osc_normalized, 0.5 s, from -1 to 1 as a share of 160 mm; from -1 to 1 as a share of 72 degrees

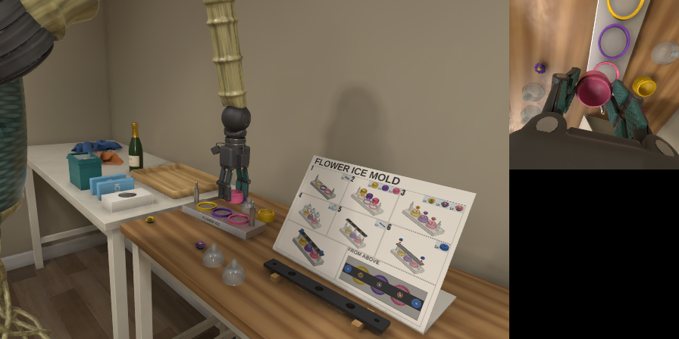R 653 -275 131, 0 0 -100, 95 -32 0, 56. Base. Camera -172 -769 451, 86 44 -25, 47 -88 6

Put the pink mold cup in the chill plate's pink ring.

[0.177, -0.018, -0.212, -0.003, -0.003, 0.070, 0.13, 0.000, 0.000, 0.000]
